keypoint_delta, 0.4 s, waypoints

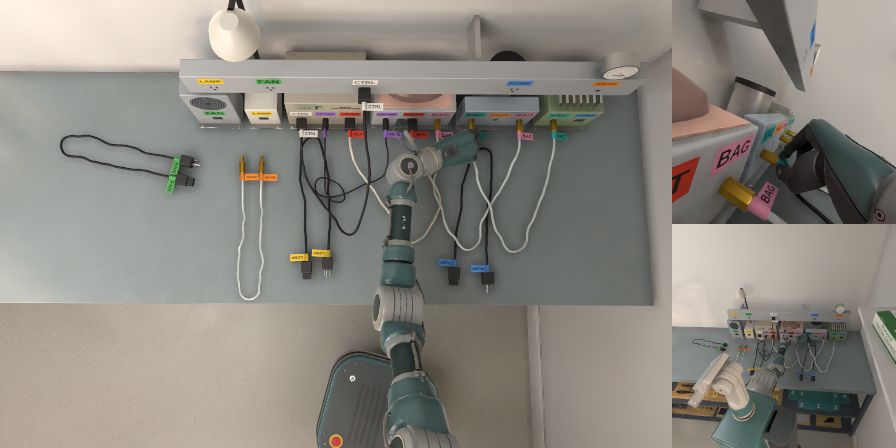R 339 1238 394, 52 73 45, 78 -62 11, 0, tips 13 39 123, 15 58 127, 7 45 63, -10 42 56, -22 41 51. Base. Camera 2125, 0 99 13, 100 0 0

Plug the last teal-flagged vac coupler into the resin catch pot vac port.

R504499503493503501500497503t506526488i508464482m500500500r500502499l501499500 B500499502
